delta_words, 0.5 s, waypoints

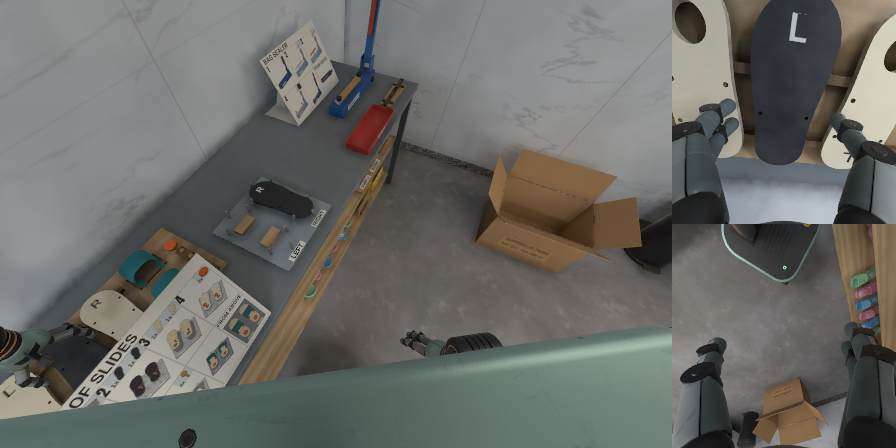R 223 722 74, -1 100 6, -63 -5 77, 126, tips 0 -75 146, 12 74 147, -12 74 147. L -677 763 95, 0 100 0, -39 0 -92, 104, tips 0 61 146, 12 -60 147, -12 -60 147. Base. Camera 1649, 0 84 54, 100 0 0

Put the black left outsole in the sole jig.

R right 0i500500500m500500500 L left 2 down 51 near 1 cw 1 tipleft 1 open 1t500500500i500500500m500500500 B500500500
